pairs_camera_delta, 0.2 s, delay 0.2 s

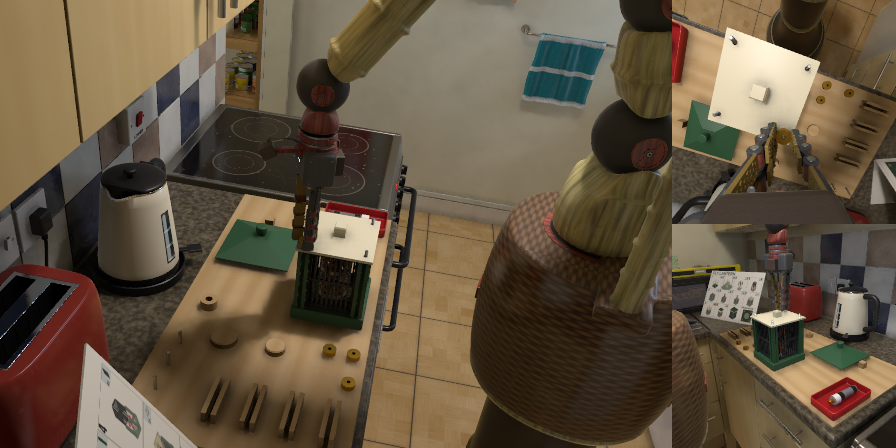R -52 19 1129, -12 83 54, 21 55 -81, 22. Camera 1738, 11 -84 -54

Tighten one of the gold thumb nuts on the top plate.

position x=-1 y=+0 z=+0 rotation rx=+0.0 ry=+0.3 rz=+0.2 grip=+14
